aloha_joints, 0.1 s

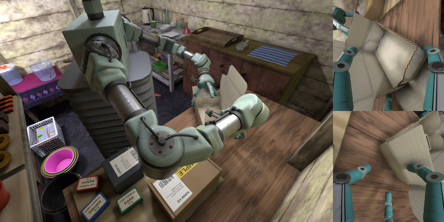R joints 60 67 -66 96 126 -88 25, 469 -341 910, 4 43 -90, 91 36 22, 91, tips 0 -53 147, 48 27 146, -46 26 147. L joints 58 21 -78 83 119 -51 17, 489 -108 881, -8 -84 -53, -84 34 -42, 142, tips 0 88 143, 71 -41 146, -79 -46 141. Torso joints 396. Base. Camera 203 -729 1435, 6 73 -68, 99 -15 -6
[1.015, 0.363, -1.353, 1.455, 2.073, -0.887, 0.297, 1.00, 0.000, 0.088, 0.143, 0.071, -0.041, 0.146, -0.079, -0.046, 0.141, 1.046, 1.164, -1.153, 1.672, 2.199, -1.528, 0.428, 0.64, 0.000, -0.053, 0.147, 0.048, 0.027, 0.146, -0.046, 0.026, 0.147, 0.396, 0.000, 0.000, 0.000]

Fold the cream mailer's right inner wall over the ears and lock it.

[1.014, 0.362, -1.353, 1.454, 2.073, -0.886, 0.296, 0.97, 0.000, 0.078, 0.147, 0.062, -0.036, 0.150, -0.066, -0.037, 0.148, 1.054, 1.119, -1.162, 1.724, 2.157, -1.499, 0.509, 0.58, 0.000, -0.048, 0.146, 0.042, 0.024, 0.147, -0.040, 0.023, 0.146, 0.396, 0.000, 0.000, 0.000]
